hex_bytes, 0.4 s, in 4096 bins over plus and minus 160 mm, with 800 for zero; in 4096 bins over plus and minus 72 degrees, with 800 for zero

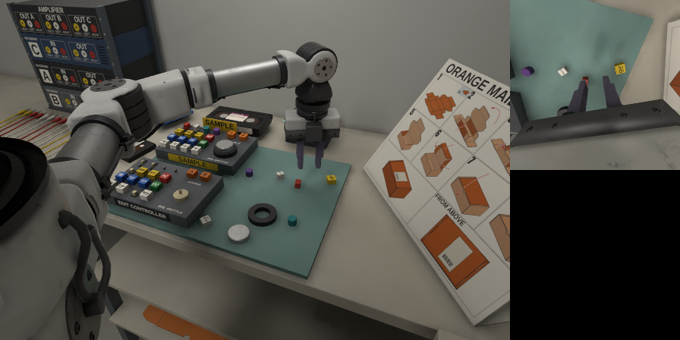R 105 422 632, 0 100 -1, 100 0 0, 29. Base. Camera 470, -2 57 82, 100 4 0

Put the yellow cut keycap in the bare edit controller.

7FDA288D68067F97A8BD9800800800
